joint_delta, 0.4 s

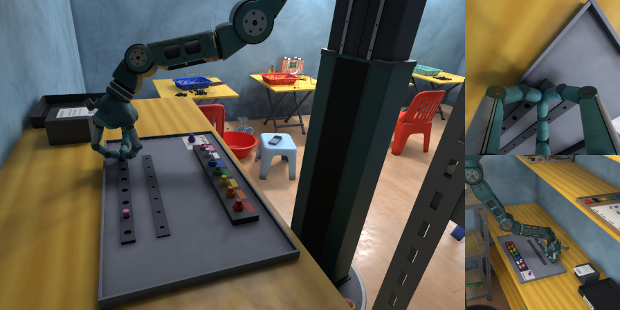R joints 24 24 53 23 -41 144, 530 -171 25, 0 0 -100, -100 1 0, 6, tips 0 -11 136, 10 6 136, -10 6 137. Torso joints 794. Base. Camera 671 536 394, -50 -74 -46, -84 54 5

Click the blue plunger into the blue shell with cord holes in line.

R501484560487458516494t500513490i483490484m517490485 B500500500
